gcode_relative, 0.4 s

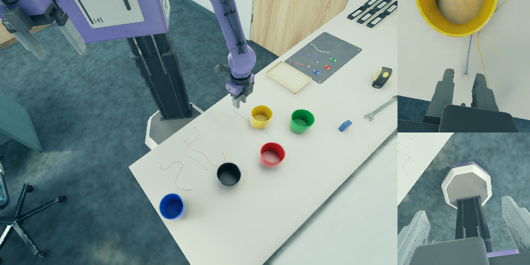R 410 -34 448, 0 0 -100, 0 -100 0, 94. L 325 411 75, 1 0 -100, 65 -76 0, 26. Camera 837 334 735, -50 -11 -86, 1 99 -13

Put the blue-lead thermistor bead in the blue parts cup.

T2 G91 G1 X-6.0 Y-9.2 Z-20.7
